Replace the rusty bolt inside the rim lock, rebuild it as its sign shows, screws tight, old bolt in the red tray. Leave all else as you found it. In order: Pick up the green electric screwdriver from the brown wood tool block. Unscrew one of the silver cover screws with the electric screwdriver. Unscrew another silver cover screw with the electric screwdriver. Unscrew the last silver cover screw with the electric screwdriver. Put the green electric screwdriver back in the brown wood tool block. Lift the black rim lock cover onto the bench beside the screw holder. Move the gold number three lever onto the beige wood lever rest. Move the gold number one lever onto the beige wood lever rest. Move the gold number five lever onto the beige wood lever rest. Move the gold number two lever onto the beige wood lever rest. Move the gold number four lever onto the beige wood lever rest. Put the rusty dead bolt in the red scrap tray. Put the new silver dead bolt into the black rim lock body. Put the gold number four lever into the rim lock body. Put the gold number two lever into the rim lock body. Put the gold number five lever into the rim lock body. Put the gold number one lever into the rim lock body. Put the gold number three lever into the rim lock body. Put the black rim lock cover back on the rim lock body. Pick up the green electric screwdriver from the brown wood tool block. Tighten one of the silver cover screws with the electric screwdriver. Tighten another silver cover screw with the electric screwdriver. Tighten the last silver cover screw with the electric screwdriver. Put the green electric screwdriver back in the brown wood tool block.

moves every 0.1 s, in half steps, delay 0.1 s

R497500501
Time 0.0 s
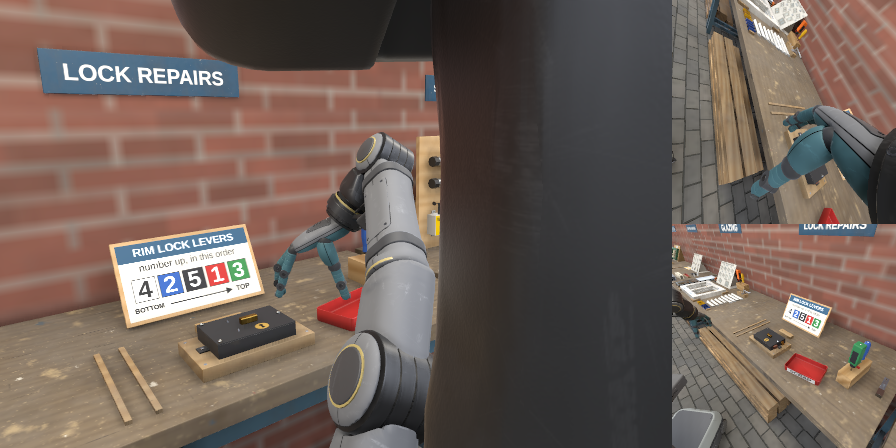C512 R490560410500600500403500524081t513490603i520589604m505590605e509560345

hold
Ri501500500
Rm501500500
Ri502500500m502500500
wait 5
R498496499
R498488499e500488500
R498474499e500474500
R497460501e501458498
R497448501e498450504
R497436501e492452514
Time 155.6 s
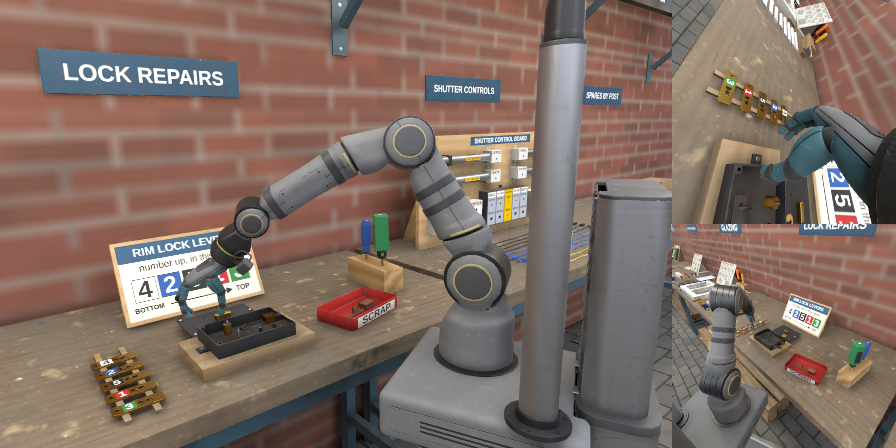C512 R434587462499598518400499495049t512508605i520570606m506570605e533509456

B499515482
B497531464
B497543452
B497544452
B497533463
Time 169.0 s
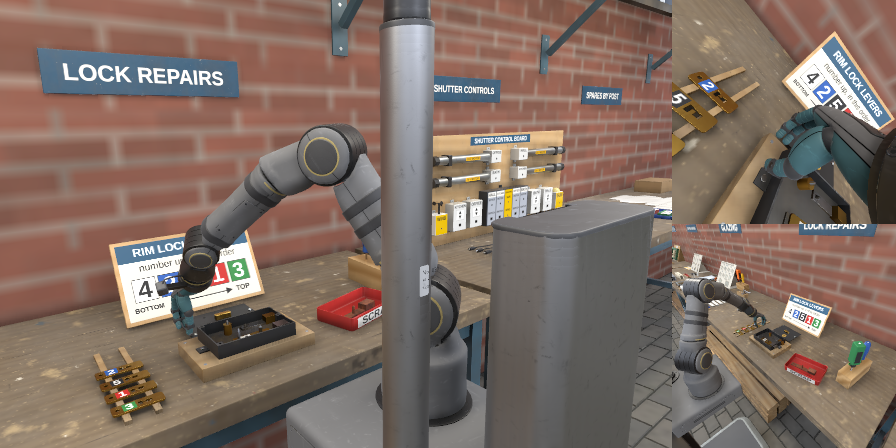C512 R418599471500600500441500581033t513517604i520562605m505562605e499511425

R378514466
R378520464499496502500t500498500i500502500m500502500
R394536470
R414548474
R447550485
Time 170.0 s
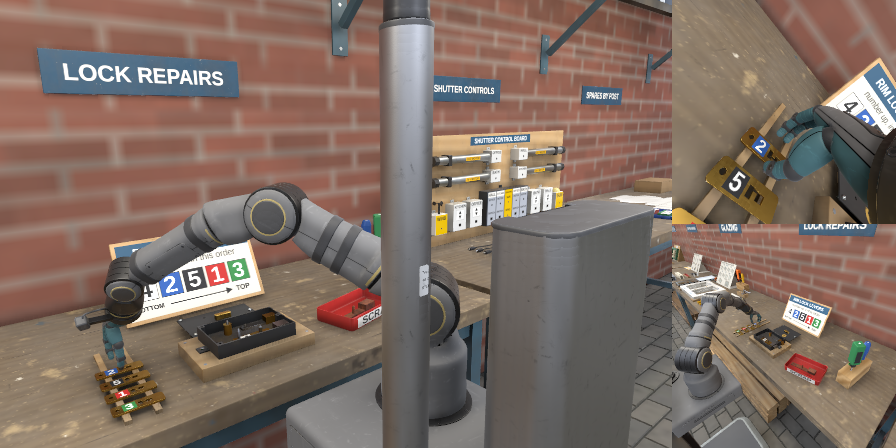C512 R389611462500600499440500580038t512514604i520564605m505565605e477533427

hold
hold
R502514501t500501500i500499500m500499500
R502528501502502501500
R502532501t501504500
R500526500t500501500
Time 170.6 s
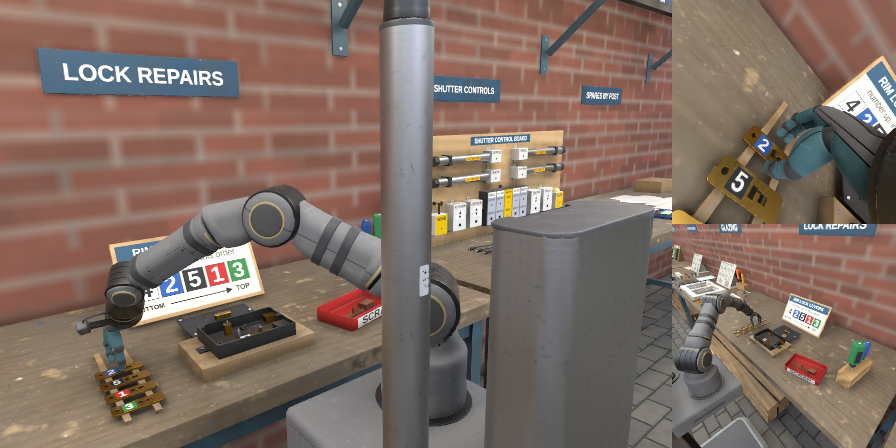C512 R388613462500600500440500580036t512515604i520564605m505564605e477534427

R502514501500500500500t500503500i500498500m500498500
Rt500499500i500499500m500499500
hold
Rt500501500i500498500m500498500
Rt500504500i500496500m500496500
Ri500496500m500496500
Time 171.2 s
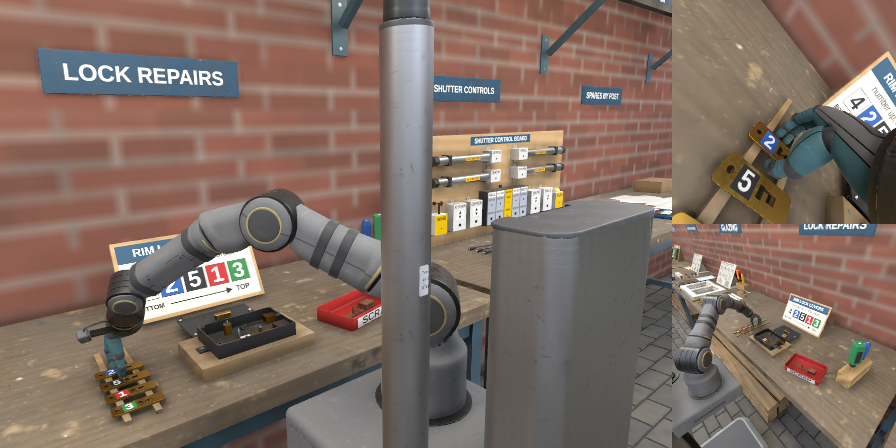C512 R389616462500600500440500580034t513516604i520562605m505562605e476535426

Rt500504500i500496500m500496500
Ri500496500m500496500
Rt500498500i500498500m500498500
Rt500503500
Rt501508498i500498499m500498499
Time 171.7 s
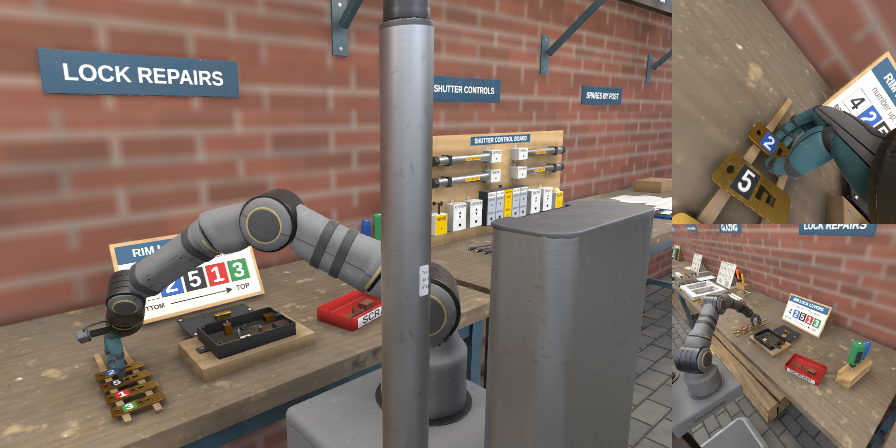C512 R388616462500600500440500580027t513518604i520557605m505557605e476535426

Rt501510498
Rt501509498i500496499m500496499
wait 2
Rt500508499
hold
R502498501
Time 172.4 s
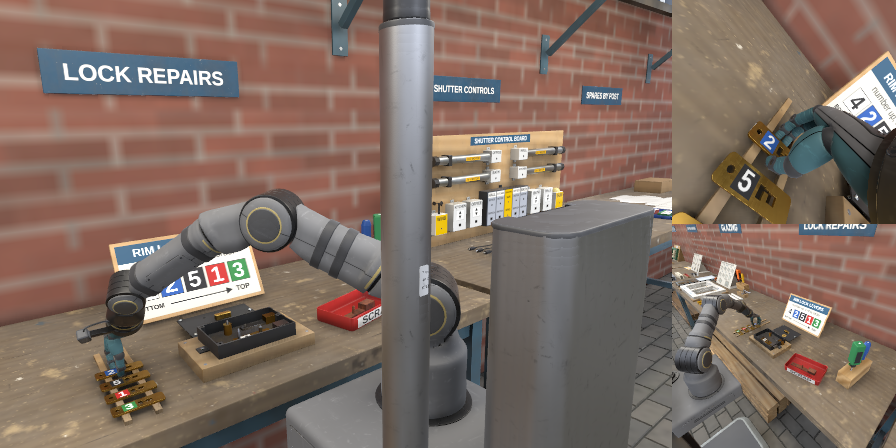C512 R389616462500600500440500580024t513521604i520557605m505557605e476535426

hold
hold
R502478501
R505458503
R521432507
R544420515
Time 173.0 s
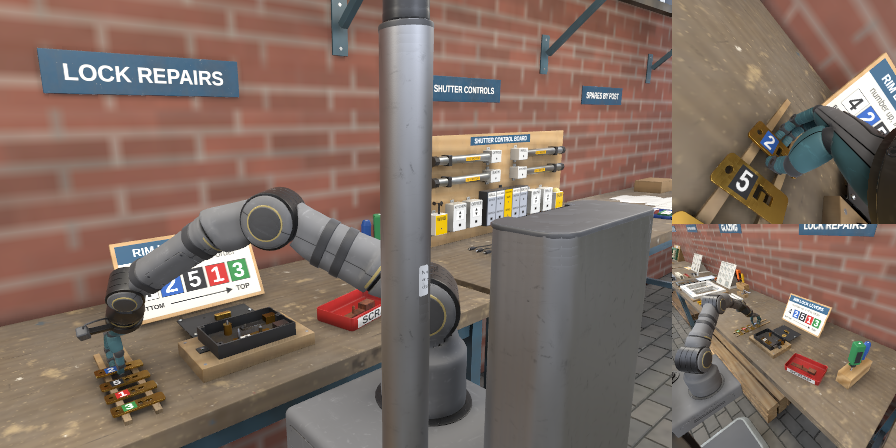C512 R389614462500600500440500580024t513521604i520557605m505557605e477534426

R578428524
R606446532
R623466537
R630478538
R633484540
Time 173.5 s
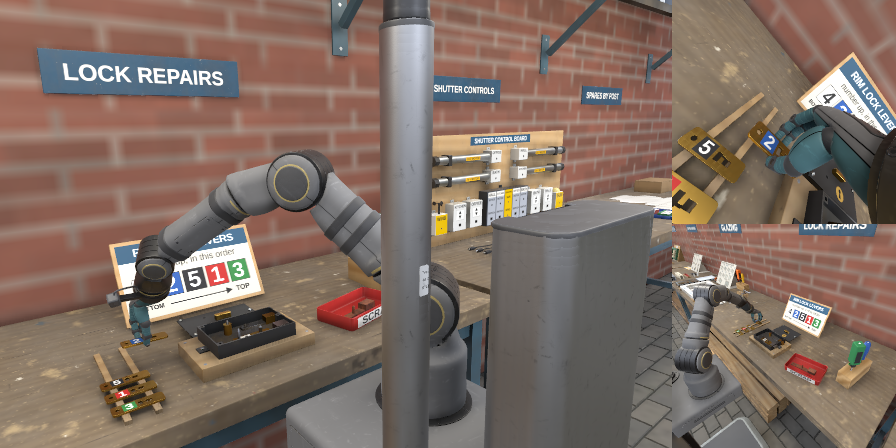C512 R404601467499600500440499580024t513521604i520557605m505557605e489518426

R633486540498502499500
R633486540
R631488539
R631488539501502498500
R629492540
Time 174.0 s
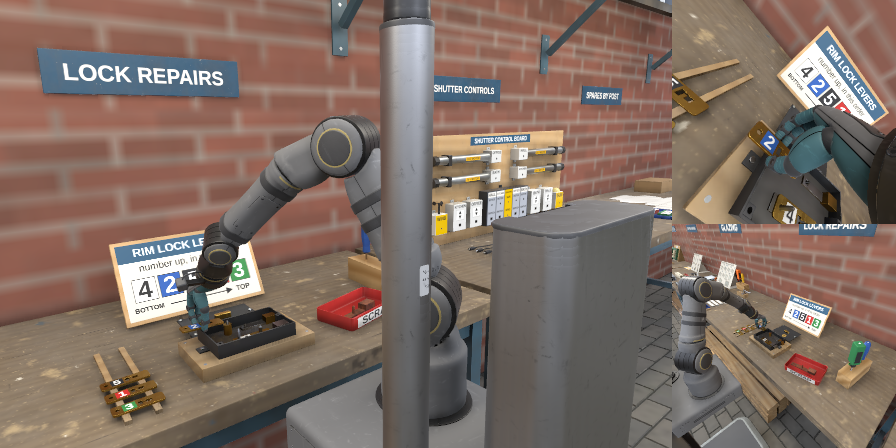C512 R431598474499600500441500581024t513521604i520557605m505557605e506507425

R614504534
R590516528
R557520517
R527516510
hold
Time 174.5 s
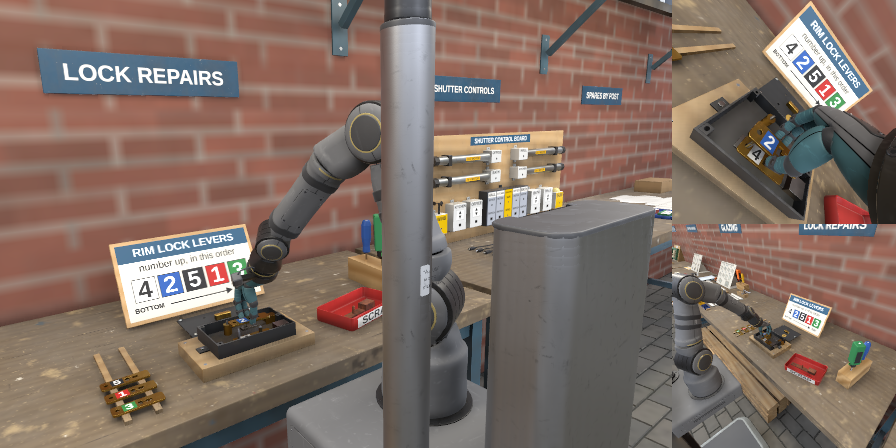C512 R453599481499600501441499581024t513521604i520557605m505557605e518503423

hold
Rt502508498
hold
hold
R500502500499502497500
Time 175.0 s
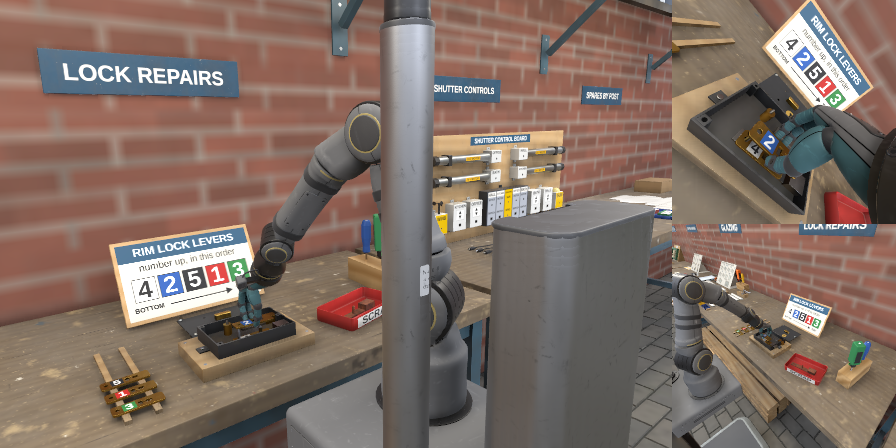C512 R454600481500600500441500581024t514521604i520557605m505557605e518503423

R500506500501502494500
R500512500
R499516502502502496500
R501524503
R500530500
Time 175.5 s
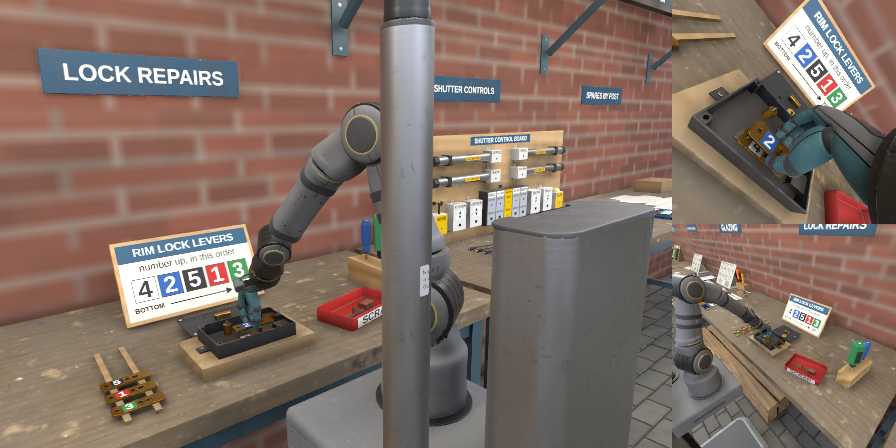C512 R454602481503600501442501582024t514521604i520557605m505557605e516503423

R502524501
R500514500t500509498i499495499m500496498
R501504503
Rm500496499
Rm500495499
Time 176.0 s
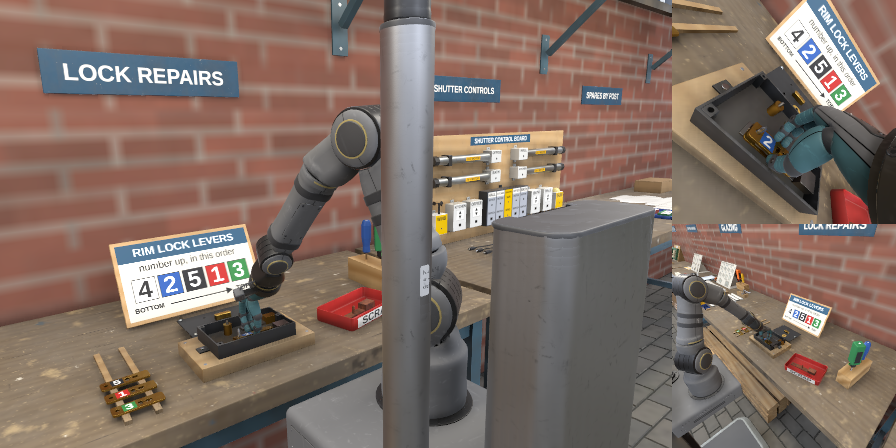C512 R454606481503600501443501582020t513522604i520554604m505557605e512504424

Rt500507499
Rt500504499i500499500m500498499
Rt500501500i500501500m500501500
R499490502t500499500
R499468502
R501450503
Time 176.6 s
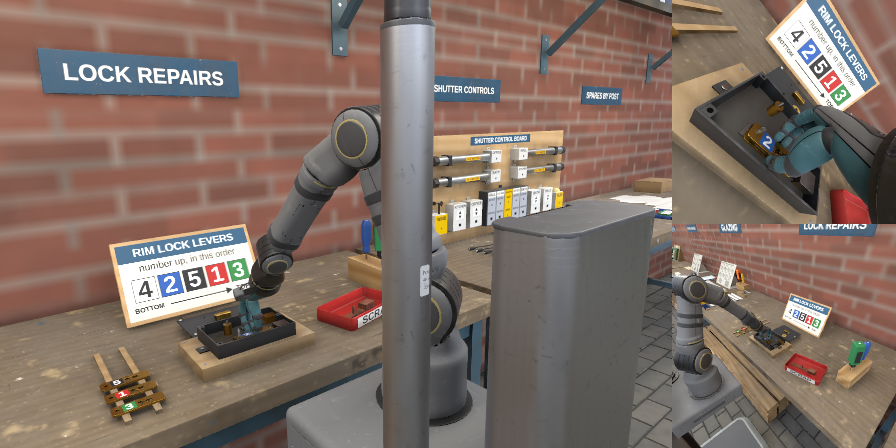C512 R453605481503600501443500582022t513521604i520555604m506557605e513504424

R502444501i500502500m500501500
R502454501i500503501
R500472500m500501500
Rt499499500m500501500
Ri500501500
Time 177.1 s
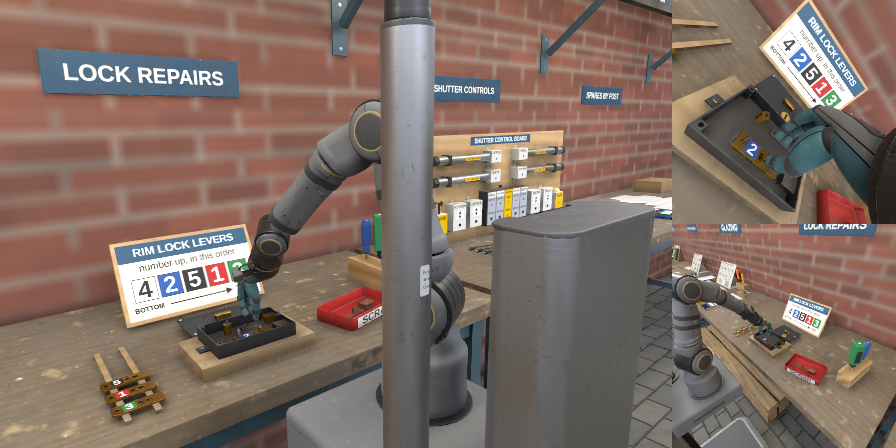C512 R454596481503600501443500582024t513521604i520558605m506558605e519502422

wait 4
R501502503
hold
hold
hold
R471502487t500499500i500501500m500501500
R439506470499498502500t500498500i500502500m500502500
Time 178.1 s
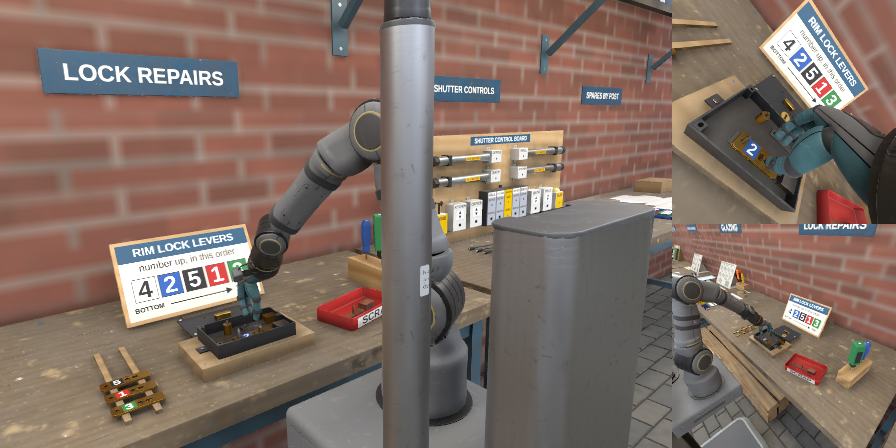C512 R454596481503600501443501582026t513520604i520558605m506558605e519502422

R401508451
R384510442499496502500t500497500i500502500m500502500
R375510437
R371512435499496502500t500497500i500502500m500502500
R370512434
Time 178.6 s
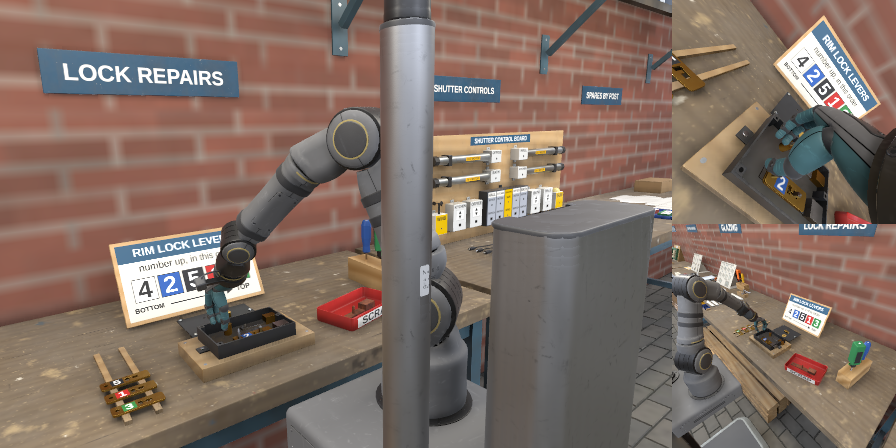C512 R435598472502600501441501581031t512518604i520561605m506561605e509505423

R370512434498496504500i500502500m500502500
R371514435e421552503
R375520437t500498500i500502500m500502500
R389536445500498504500
R407552453
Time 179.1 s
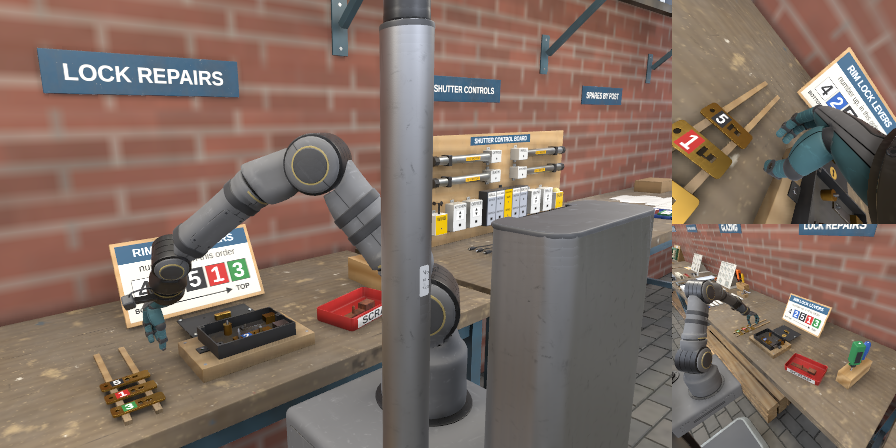C512 R408601458501600500440501580036t512515604i520563605m506563605e492515424

R441552471
R473542488
R494524499
hold
hold
